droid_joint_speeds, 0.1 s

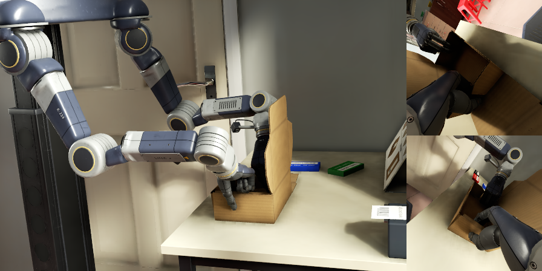R joints -6 38 -3 54 49 -91 -90, 511 -9 46, 0 18 -98, -16 97 18, 3, tips 16 43 122, 23 61 125, 5 62 124, -10 42 53, -22 42 51. L joints 47 31 -51 77 51 -81 -90, 503 220 22, 26 15 -95, -6 99 14, 0, tips 18 -40 124, 21 -54 127, 3 -50 122, -10 -40 66, -22 -39 60. Torso joints 588. Base. Camera 1125 -1115 498, -52 83 -21, 85 51 -7

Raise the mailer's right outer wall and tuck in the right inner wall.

[-0.06, 0.01, -0.10, 0.01, -0.20, 0.09, 0.11, 1.00, 0.000, 0.000, 0.000, 0.000, 0.000, 0.000, 0.000, 0.000, 0.000, 0.000, 0.000, 0.000, 0.000, 0.000, 0.000, -0.01, 0.01, 0.00, -0.01, 0.00, 0.00, 0.00, 1.00, 0.000, 0.000, 0.000, 0.000, 0.000, 0.000, 0.000, 0.000, 0.000, 0.000, 0.000, 0.000, 0.000, 0.000, 0.000, -0.001, 0.000, 0.000, 0.00]
